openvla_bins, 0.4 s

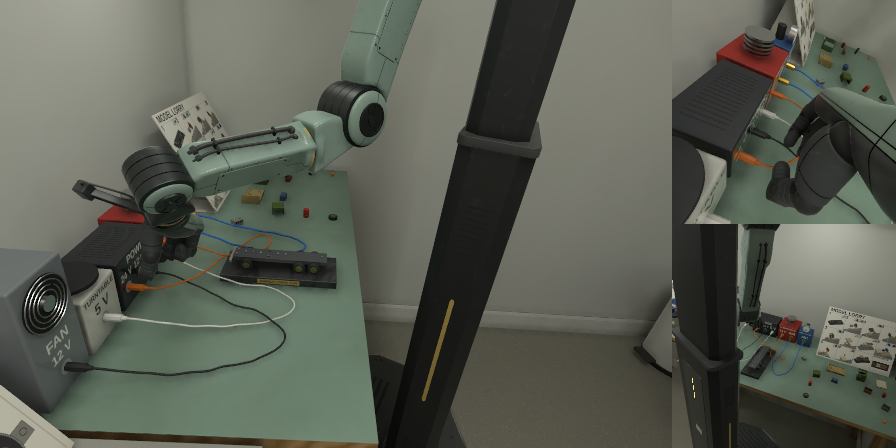R -324 80 690, -36 84 40, 4 -41 91, 12, tips 22 34 129, 23 78 131, 8 52 89, -13 48 80. Base. Camera 1263, 9 -88 -46

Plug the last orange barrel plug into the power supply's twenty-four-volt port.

150 117 121 139 113 163 73 126 117 133 126 139 132 128 128 128 128 128 128 128 128 128
